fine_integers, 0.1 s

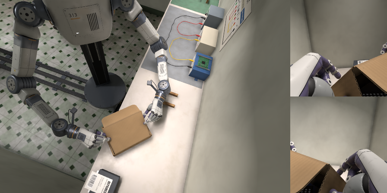R 658 -90 936, 21 75 -63, 75 29 59, 17, tips 14 26 124, 15 71 125, 6 44 69, -10 40 61, -21 40 55. L 648 130 934, 26 -73 -63, -77 23 -59, 24, tips 14 -19 124, 15 -73 125, 7 -44 72, -10 -40 64, -21 -40 58. Base. Camera 831 -33 1720, -36 26 -90, 39 91 10
65801,-8988,93648,-12565,-23705,-12508,1661,1397,2582,12366,1524,7136,12506,620,4351,6930,-1011,3969,6095,-2086,3958,5492,64818,13022,93436,13597,-23362,12690,2371,1362,-1944,12442,1532,-7278,12526,659,-4353,7212,-966,-4008,6425,-2094,-3970,5776,0,0,0

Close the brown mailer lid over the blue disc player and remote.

65746,-8948,93580,-12572,-23697,-12504,1740,1497,2382,12366,1524,7036,12506,619,4351,6736,-1014,4064,5988,-2015,3978,5444,64823,12983,93468,13604,-23340,12711,2673,1562,-1744,12442,1534,-7511,12497,659,-4353,7412,-966,-4008,6625,-2094,-3970,5976,-1,0,-1
